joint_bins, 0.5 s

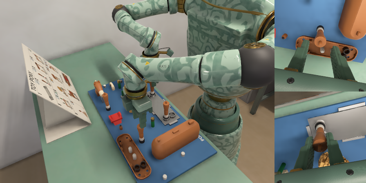R joints 91 30 -92 123 -134 108 -121, 376 -85 101, 0 0 -100, 1 100 0, 23. L joints 111 23 -110 84 129 -90 84, 548 112 137, 0 0 -100, 1 100 0, 40. Torso joints 284. Base. Camera 740 539 657, -32 -70 -64, -87 48 -8

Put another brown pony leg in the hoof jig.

128 128 128 128 128 128 128 1 121 127 127 127 119 134 127 93 128 128 128 128
